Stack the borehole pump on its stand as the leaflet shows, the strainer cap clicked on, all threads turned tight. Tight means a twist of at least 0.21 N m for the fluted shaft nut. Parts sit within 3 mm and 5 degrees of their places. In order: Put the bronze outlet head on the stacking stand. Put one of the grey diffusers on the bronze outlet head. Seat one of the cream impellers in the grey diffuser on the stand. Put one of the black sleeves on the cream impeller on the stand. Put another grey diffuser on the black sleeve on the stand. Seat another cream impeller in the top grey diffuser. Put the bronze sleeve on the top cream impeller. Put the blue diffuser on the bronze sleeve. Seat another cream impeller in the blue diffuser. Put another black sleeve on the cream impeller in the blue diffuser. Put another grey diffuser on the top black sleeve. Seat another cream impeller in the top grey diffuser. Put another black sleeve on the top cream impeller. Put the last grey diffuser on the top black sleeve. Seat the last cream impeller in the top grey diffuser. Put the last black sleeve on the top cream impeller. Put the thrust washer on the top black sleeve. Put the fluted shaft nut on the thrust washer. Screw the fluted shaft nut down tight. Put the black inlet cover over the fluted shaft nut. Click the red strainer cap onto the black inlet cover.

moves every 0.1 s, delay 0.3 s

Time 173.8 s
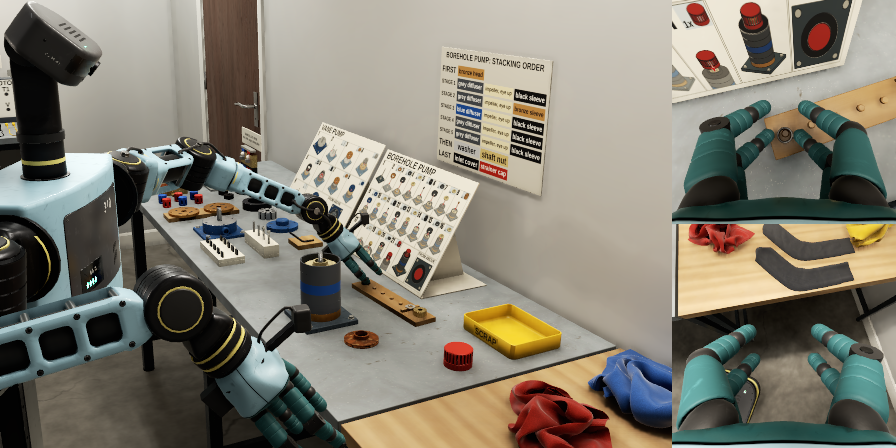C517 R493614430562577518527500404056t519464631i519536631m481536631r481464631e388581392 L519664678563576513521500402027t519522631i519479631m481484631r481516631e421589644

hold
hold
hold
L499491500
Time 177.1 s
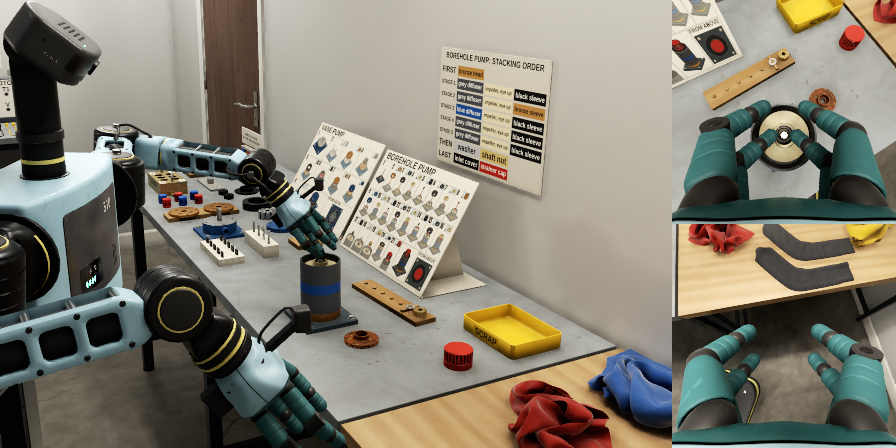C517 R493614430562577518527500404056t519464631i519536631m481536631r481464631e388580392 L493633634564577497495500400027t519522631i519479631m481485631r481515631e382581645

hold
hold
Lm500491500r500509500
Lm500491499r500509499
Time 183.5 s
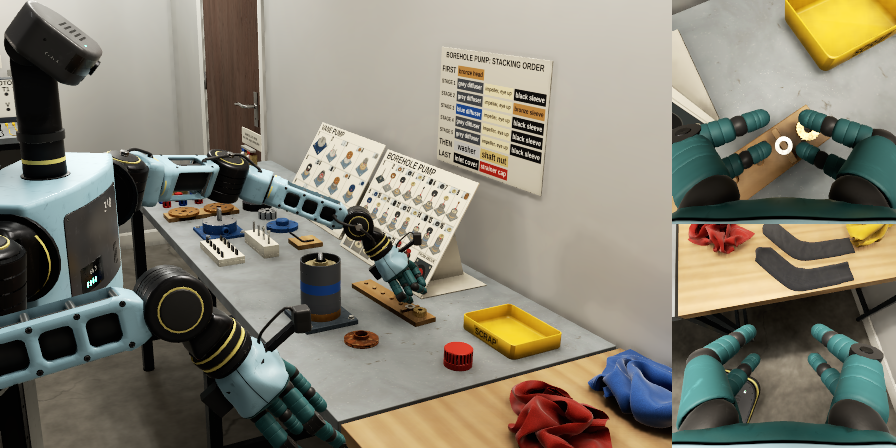C517 R493614430562577518527500404056t519464631i519536631m481536631r481464631e388580392 L546664638564577494491500400024t519520610i519480609m481480609r481520609e440594634

hold
L499503500
hold
hold
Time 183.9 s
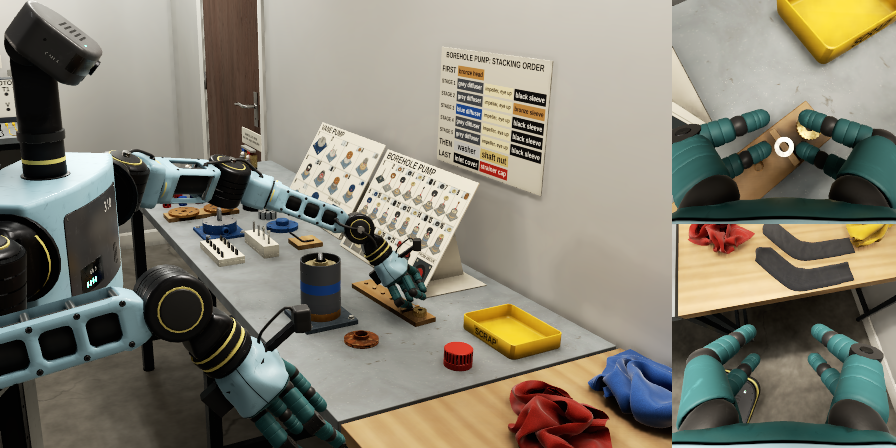C517 R493614430562577518527500404056t519464631i519536631m481536631r481464631e388580392 L546667638563577491486500401024t519520610i519480609m481480609r481520609e441596633

hold
Lt500494499i500505500m500510500r500495500
hold
Li500505500m500505500
Lt500495500i500505500m500504500r500495500
Lt500496500i500505500m500499500r500501500
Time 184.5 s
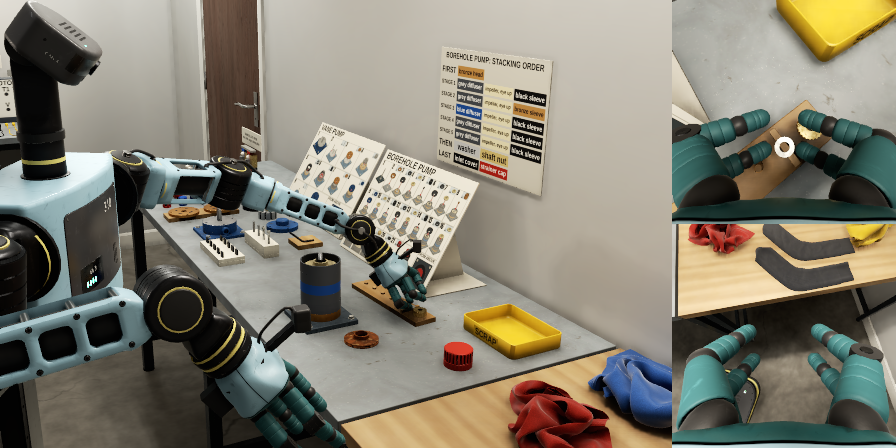C517 R493614430562577518527500404056t519464631i519536631m481536631r481464631e388580392 L546667638563577491486500401017t519516609i519483609m481486609r481517609e441596633

Lt500499500i500503499m500503499r500498499
Lt500496496i500508494m500510494r500491494
Lt500491493i500514489m500517488r500484489
Lt500490492i500514488m500518485r500482486
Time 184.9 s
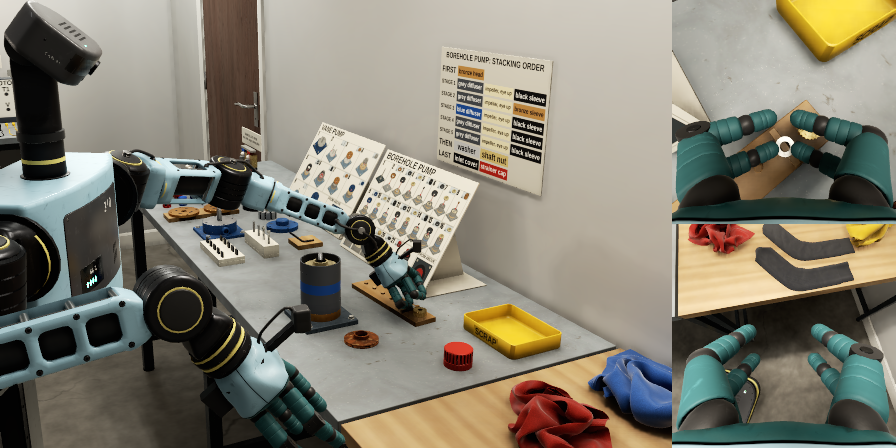C517 R493614430562577518527500404056t519464631i519536631m481536631r481464631e388580392 L546667638563577491486500401008t519512609i519487609m481487609r481515609e441596633

Lt500494496i500509494m500518486r500482487
Lt500504505i500494506m500501500r500495500
Lt500505505i500493506m500502500r500494500
Lr500493500
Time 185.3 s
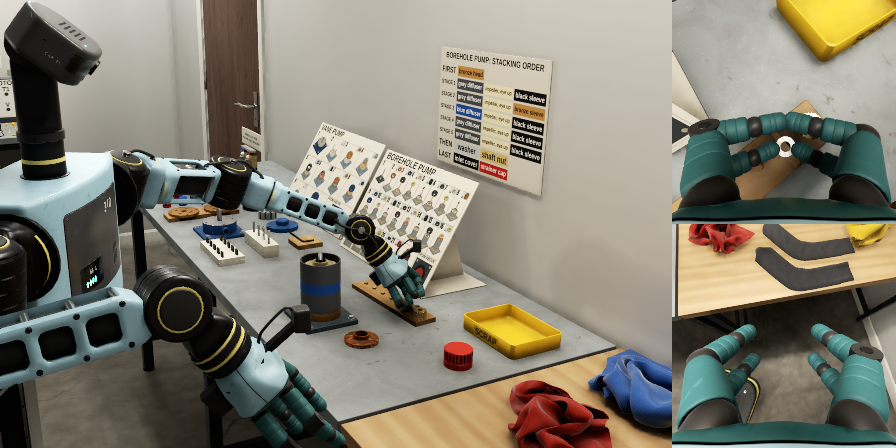C517 R493614430562577518527500404056t519464631i519536631m481536631r481464631e388580392 L546667638563577491486500401000t519506604i519496603m481488609r481515609e441596633

Lr500493499
Lm500504498r500493498
Lt500499500i500500501m500505497r500493497
L500500501
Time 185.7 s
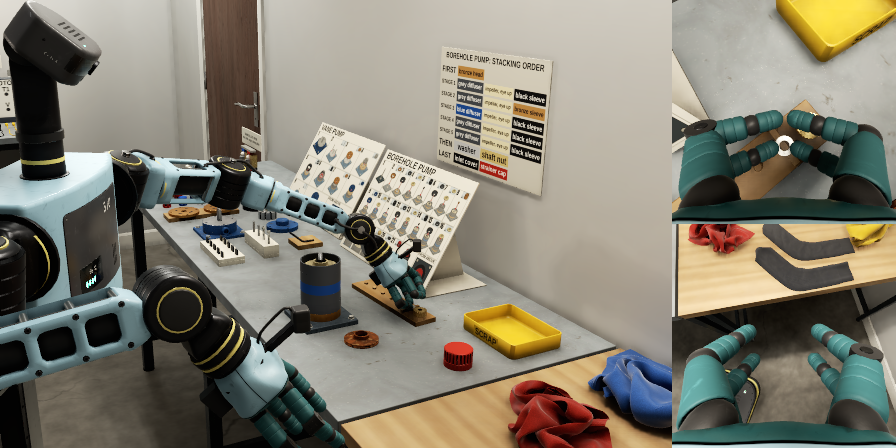C517 R492614430562577518527500404056t519464631i519536631m481536631r481464631e388580392 L546667638563577491486500401005t519511609i519490608m481487611r481514611e441596633

L500497501m500506496r500492496
L500494500m500507496
L499491500m500507495r500491495
L499488500m500508495r500491494
L498488499m500508494
L499490499m500509494r500491493
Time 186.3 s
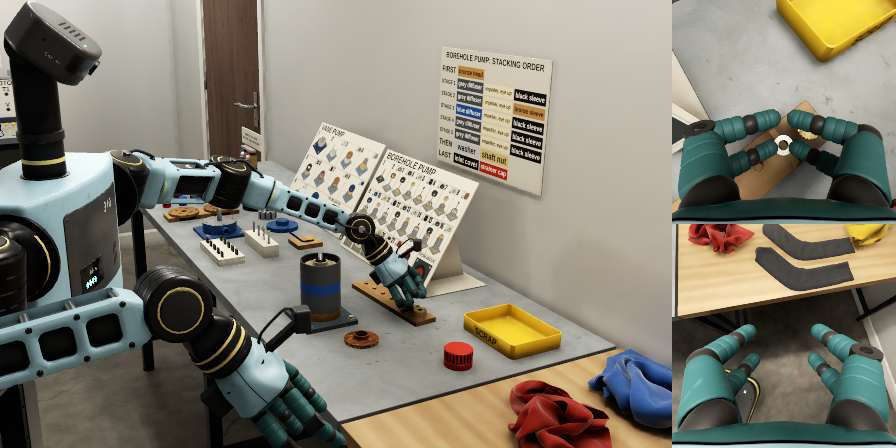C517 R493614430562577518527500404056t519464631i519536631m481536631r481464631e388580392 L546666638563577491486500401004t519510609i519489609m481486611r481513612e440595633

Lm500510493r500490492
hold
L499498500m500511492r500490491
Lr500489491
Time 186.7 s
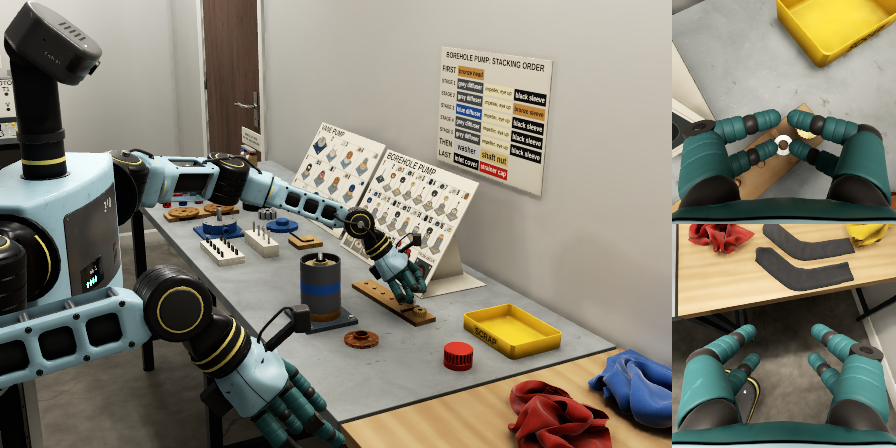C517 R493614430562577518527500404056t519464631i519536631m481536631r481464631e388580392 L546663638563577491486500401004t519510609i519489609m481486611r481513612e440594634

Lm500512491
Lr500489490
L495495499m500513490r500488490
L487487499
